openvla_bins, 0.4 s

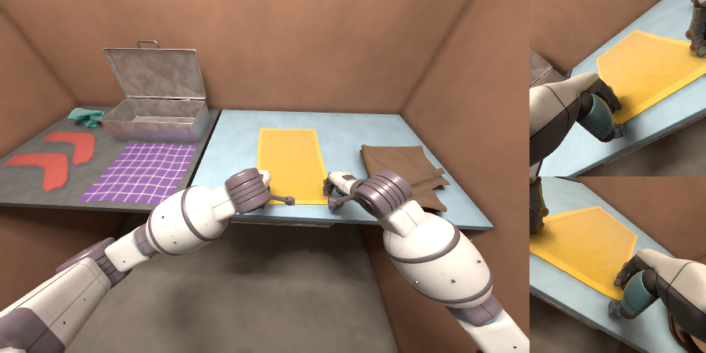R 236 81 640, 0 61 80, -1 -80 61, 36, tips 22 30 153, 30 87 154, 6 86 154. L -8 77 643, 0 61 79, -6 79 -61, 35, tips 21 -31 153, 30 -86 155, 6 -86 155. Base. Head 3 49. Camera 1406, 0 -66 -75

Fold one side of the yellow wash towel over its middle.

128 128 129 128 128 128 64 129 133 127 128 125 128 128 126 128 128 127 128 128 128 128 54 129 121 126 128 132 127 128 130 127 128 128 128 128 128
